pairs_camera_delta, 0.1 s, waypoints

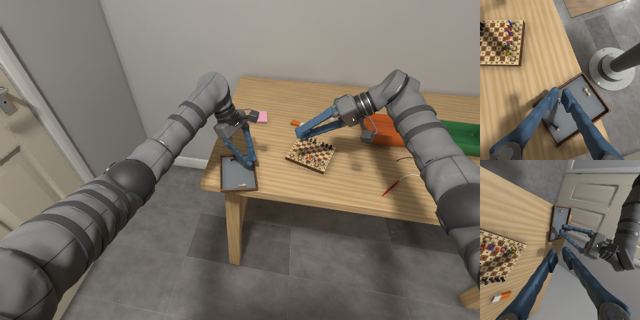R 182 -78 726, -78 36 50, -60 -22 -77, 10. L 31 0 800, 41 76 50, -62 64 -46, 6. Camera 629, 0 -70 -71

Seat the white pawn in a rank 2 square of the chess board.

R: position x=+0 y=+1 z=-1 rotation rx=+0.2 ry=+0.5 rz=-0.2 | L: position x=+14 y=+10 z=-18 rotation rx=+12.0 ry=+11.3 rz=+5.8 grip=-2
